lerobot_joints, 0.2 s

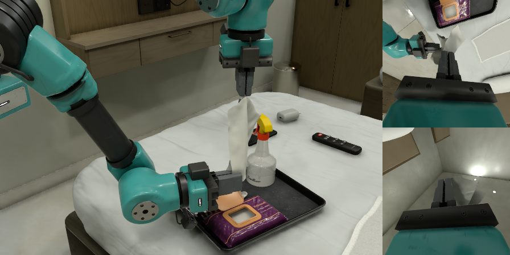R joints -17 87 80 -23 -65 -10, 776 151 717, 76 65 1, -65 76 0, 2. L joints -5 54 74 -24 57 -40, 760 235 885, -1 0 -100, 86 51 0, 2. Camera 999 -498 1170, -40 81 -44, 90 43 -2
{"right_j1.pos": -17.5, "right_j2.pos": 86.6, "right_j3.pos": 80.0, "right_j4.pos": -22.8, "right_j5.pos": -65.0, "right_j6.pos": -10.2, "right_grip.pos": 2, "left_j1.pos": -4.9, "left_j2.pos": 54.1, "left_j3.pos": 73.8, "left_j4.pos": -24.3, "left_j5.pos": 56.8, "left_j6.pos": -40.1, "left_grip.pos": 2}

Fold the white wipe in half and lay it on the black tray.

{"right_j1.pos": -17.2, "right_j2.pos": 84.7, "right_j3.pos": 81.2, "right_j4.pos": -23.3, "right_j5.pos": -64.5, "right_j6.pos": -19.4, "right_grip.pos": 3, "left_j1.pos": -4.9, "left_j2.pos": 54.1, "left_j3.pos": 73.8, "left_j4.pos": -24.3, "left_j5.pos": 56.8, "left_j6.pos": -40.1, "left_grip.pos": 2}
